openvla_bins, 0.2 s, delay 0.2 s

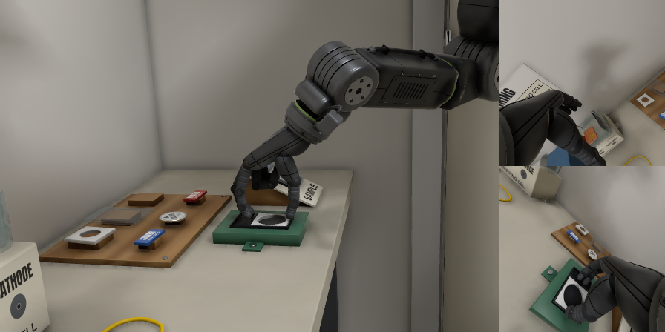R 26 59 754, 4 97 24, -97 -2 24, 45, tips 13 10 105, 20 68 106, 5 68 105, -8 34 55, -18 32 50. L -172 -174 467, 7 97 24, 97 0 -26, 81, tips 13 10 103, 18 -89 104, 3 -90 105, -11 -90 102, -24 -88 86. Camera 1123, -6 -97 -24

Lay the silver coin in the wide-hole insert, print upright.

107 119 131 127 106 123 143 128 128 128 128 128 128 128 128 128 128 128 128 128 128 128 128 128 128 128 128 128 255 128 128 128 128 128 128 128 128 128 128 128 128 128 128 128
